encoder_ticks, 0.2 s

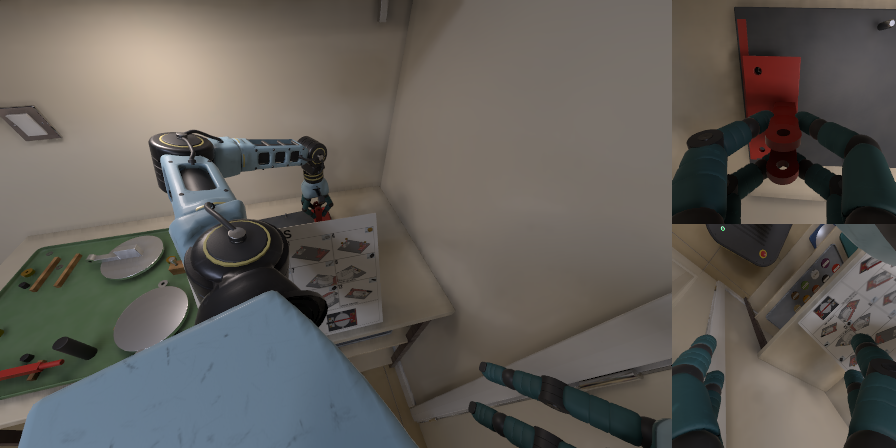R joints 143 45 -105 137 -45 59 144, 264 -25 1157, 1 39 -92, -48 81 34, 112, tips 19 -66 131, 19 66 131, -19 66 131, -19 -66 131. L joints 80 103 -97 92 -88 72 156, 322 597 914, 2 0 -100, -98 21 -2, 15, tips 18 16 130, 19 -15 130, -19 -5 126, -19 5 126. Torso joints 734. Base. Head 60 46. Camera 94 72 1435, 35 60 -72, 87 -50 0
3674,2565,849,3610,1533,2715,3687,112,19,-66,131,19,66,131,-19,66,131,-19,-66,131,2958,3219,941,3092,1045,2864,3824,15,18,16,130,19,-15,130,-19,-5,126,-19,5,126,734,0,0,2048,2730,2568

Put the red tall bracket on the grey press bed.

3673,2566,849,3610,1533,2715,3686,112,19,-66,131,19,66,131,-19,66,131,-19,-66,131,2952,3216,933,3092,1046,2845,3826,0,18,-11,116,19,27,97,-19,22,106,-19,-22,106,734,0,0,2048,2730,2568
